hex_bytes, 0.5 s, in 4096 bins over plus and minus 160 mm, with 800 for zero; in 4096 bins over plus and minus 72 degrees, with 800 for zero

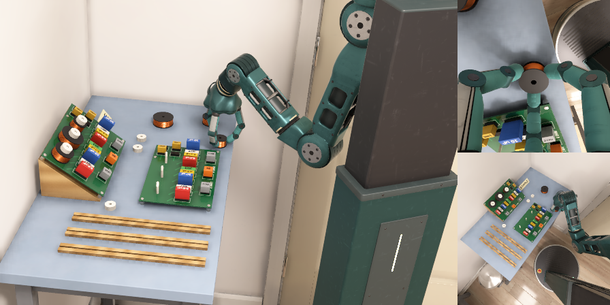R 42 927 1596, 0 100 0, 59 0 -81, 31, tips 0 -24 151, 20 12 151, -21 12 151. Base. Camera 949, 4 52 85, 100 -7 0

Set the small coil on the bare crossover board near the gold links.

7E4809627800800800E46800800800800800800800800800800800800
